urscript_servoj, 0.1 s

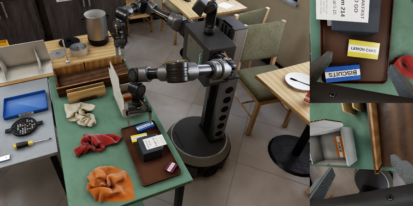R joints 115 49 -107 99 -65 25 -39, 560 -276 218, 12 41 -90, 13 -91 -40, 110. L joints 113 21 -127 88 -75 14 54, 584 292 126, 3 25 -97, 99 -13 0, 110. Torso joints 635. Base. Camera 833 1302 1202, -24 -71 -67, -95 32 0
servoj([2.0001, 0.8532, -1.8591, 1.7307, -1.1272, 0.4427, -0.6791]) # right
rq_move(0) # right
servoj([1.9727, 0.3625, -2.2127, 1.5379, -1.3160, 0.2486, 0.9426]) # left
rq_move(0) # left
set_torso([0.635])
set_base([0.000, 0.000, 0.0000])

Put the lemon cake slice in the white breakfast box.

servoj([2.0004, 0.8541, -1.8591, 1.7312, -1.1273, 0.4431, -0.6795]) # right
servoj([1.9641, 0.3759, -2.2286, 1.4661, -1.3291, 0.2652, 0.9409]) # left
